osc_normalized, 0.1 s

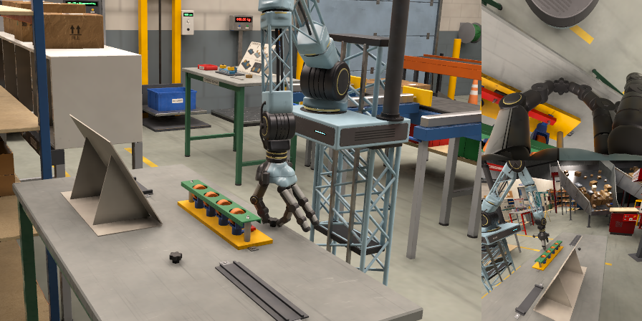R 411 268 28, 0 0 -100, -51 86 0, 23, tips 0 -25 175, 30 118 163, 0 21 178, -30 118 163. Base. Camera 1297 1668 645, -47 -85 -26, -88 47 3

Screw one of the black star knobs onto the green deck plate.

[0.012, 0.008, 0.087, 0.000, 0.000, 0.095, 0.89, 0.000, 0.000, 0.000, 0.000, -0.013, 0.010, 0.000, 0.000, 0.000, 0.000, -0.013, 0.011, 0.000, 0.000, 0.000]
